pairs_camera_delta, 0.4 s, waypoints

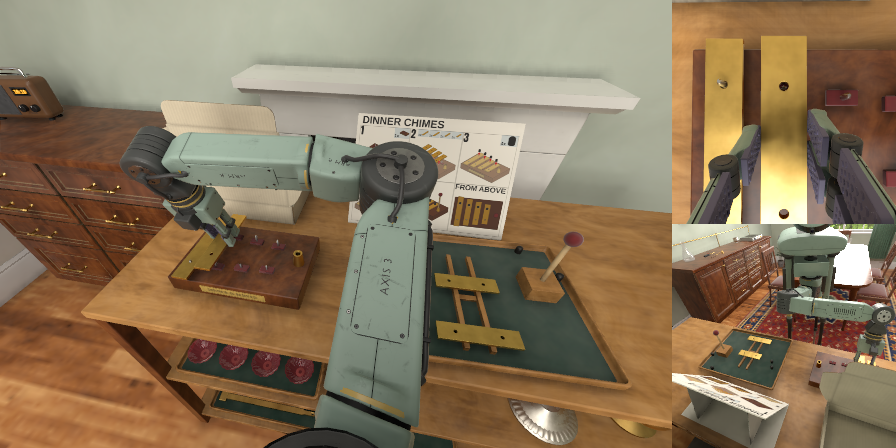R -260 21 638, 6 50 87, 98 13 -15, 36. Base. Camera 533, 0 -76 -65

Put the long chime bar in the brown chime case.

position x=+0 y=+8 z=+8 rotation rx=-0.3 ry=+0.2 rz=-0.1 grip=-11 | base forward=-1 left=+0 turn_left=+0.0
